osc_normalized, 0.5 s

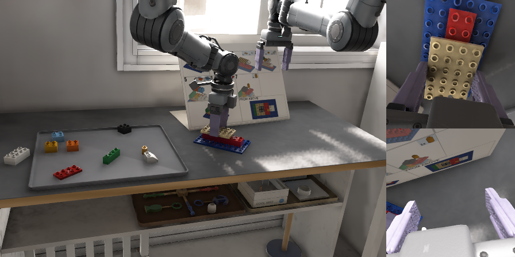R 486 -246 210, 0 0 -100, 0 -100 0, 94. L 347 -7 46, 0 0 -100, -76 65 0, 63. Base. Camera -666 417 486, 88 -30 -38, -30 -95 6

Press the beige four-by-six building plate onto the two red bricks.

[0.000, 0.000, 0.000, 0.000, 0.000, 0.000, -1.00, -0.003, -0.011, -0.026, 0.000, 0.000, -0.001, -0.12, 0.000, 0.000, 0.000]
